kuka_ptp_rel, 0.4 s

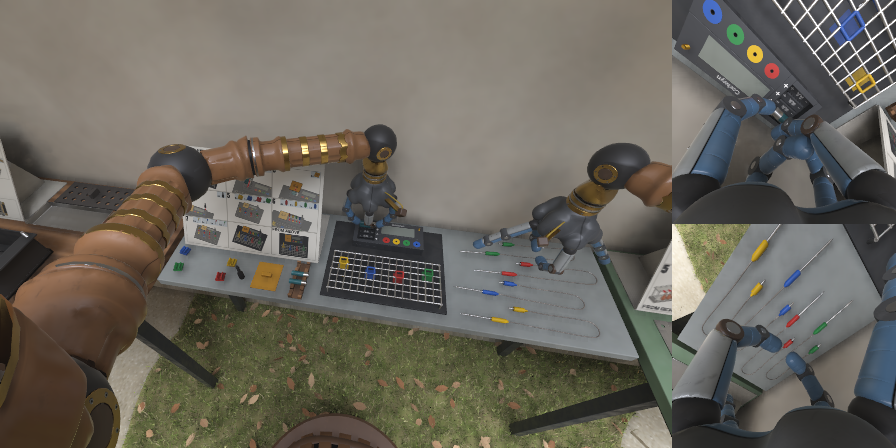R joints 70 86 -98 111 84 -84 41, 613 -408 134, 0 0 -100, 100 1 0, 15, tips 0 -18 163, 146 0 158, 0 18 163, -146 0 158. L joints 24 75 -92 90 73 -87 67, 709 16 73, 3 1 -100, -100 0 -3, 0, tips 0 -12 160, 32 1 180, 0 24 113, -32 0 180. Torso joints 384. Base. Camera 115 10 764, 63 11 -77, 17 -99 0

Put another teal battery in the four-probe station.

R: PTP_REL {A1 -0.02, A2 -0.03, A3 -0.02, A4 -0.10, A5 0.00, A6 0.02, A7 -0.08}
R: GRIP(15.6)
L: PTP_REL {A1 -0.18, A2 -0.80, A3 -0.45, A4 -0.66, A5 -0.99, A6 0.76, A7 -0.21}
